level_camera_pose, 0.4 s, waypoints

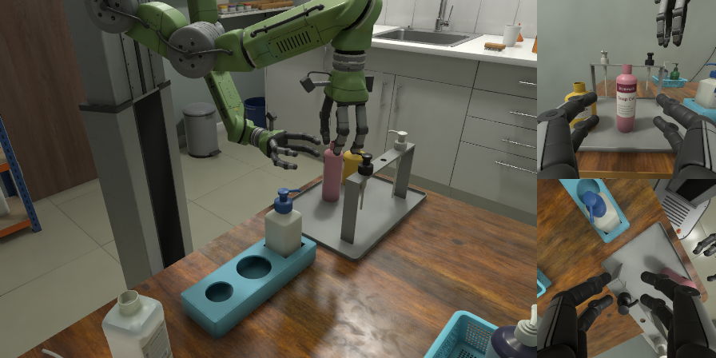R 142 323 732, -3 100 -3, -23 3 97, 40, tips 18 -28 147, 18 28 147, -18 28 147, -18 -28 147. L 90 450 951, 73 0 -68, -68 0 -73, 82, tips 19 49 147, 18 -49 146, -18 -49 146, -18 49 147. Base. Camera 558, -1 48 87, 100 2 0
R535581433497600497477503597040t500500500i500500500m500500500r500500500 L523613488573500432432500427082t500500500i500500500m500500500r500500500 B500500500

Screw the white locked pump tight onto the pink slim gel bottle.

R550580444500600497409502541041i500501500 Lr500501500
